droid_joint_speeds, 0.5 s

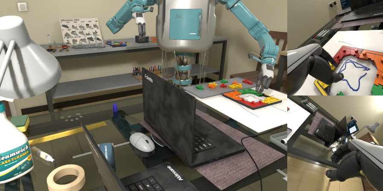R joints 36 46 -23 131 46 -94 33, 439 -230 290, 0 0 -100, 97 26 0, 31, tips 15 24 124, 24 70 125, 6 70 125. L joints 18 45 -22 77 56 -37 11, 516 389 52, 7 -26 -96, -99 -9 -5, 12, tips 15 -28 124, 15 -65 126, 6 -44 74. Torso joints 363. Base. Camera 1711 6 469, -91 -16 -37, -17 99 -1

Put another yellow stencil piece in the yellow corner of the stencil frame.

[0.00, 0.00, 0.00, 0.00, 0.00, 0.00, 0.00, 0.67, 0.000, 0.000, 0.000, 0.000, 0.000, 0.000, 0.000, 0.000, 0.000, 0.09, 0.03, -0.04, -0.23, 1.18, -0.57, -2.09, 0.87, 0.000, 0.000, 0.000, 0.000, 0.000, 0.000, 0.000, 0.000, 0.000, 0.000, 0.000, 0.000, 0.000]
